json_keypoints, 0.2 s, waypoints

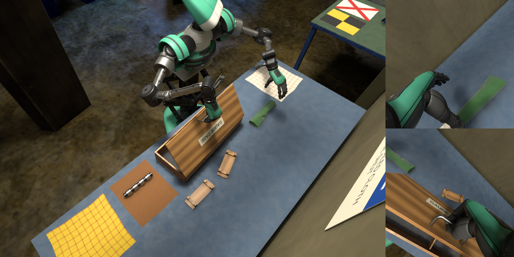R 451 -333 1074, -42 -2 -91, 90 7 -42, 0, tips 14 43 123, 19 51 126, 4 48 124, -12 45 121, -29 54 110. L 559 122 992, 9 -2 -100, -98 16 -9, 96, tips 15 12 123, 21 -106 124, 5 -107 125, -12 -107 122, -28 -103 103. Base. Camera 922 -950 2069, -39 41 -82, 71 71 2
{"right": {"points": [501.4, -330.0, 1182.4, 441.9, -333.6, 1077.8, 459.9, -332.2, 1069.4], "thumb": [13.9, 43.4, 123.2], "index": [18.6, 51.4, 125.7], "middle": [3.9, 47.9, 124.2], "ring": [-11.9, 44.8, 120.8], "little": [-29.0, 53.8, 110.0]}, "left": {"points": [548.1, 124.5, 1111.5, 502.1, 131.7, 986.7, 616.0, 112.8, 997.5], "thumb": [15.1, 11.9, 122.9], "index": [20.8, -106.3, 123.8], "middle": [4.5, -106.6, 125.2], "ring": [-12.3, -106.7, 121.7], "little": [-27.9, -103.4, 102.8]}, "base": [0.0, 0.0, 0.000]}

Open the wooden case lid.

{"right": {"points": [518.4, -327.9, 1188.6, 458.0, -332.1, 1084.6, 476.0, -330.8, 1076.0], "thumb": [17.2, 59.6, 116.5], "index": [19.7, 37.6, 119.9], "middle": [4.4, 44.3, 122.4], "ring": [-11.9, 44.5, 120.6], "little": [-28.2, 50.8, 108.8]}, "left": {"points": [548.1, 124.8, 1111.7, 502.1, 131.9, 986.8, 616.0, 113.0, 997.6], "thumb": [15.0, 12.2, 123.5], "index": [20.7, -106.1, 123.9], "middle": [4.5, -106.4, 125.3], "ring": [-12.2, -107.2, 121.8], "little": [-28.7, -105.0, 102.0]}, "base": [-0.1, 0.0, 0.000]}
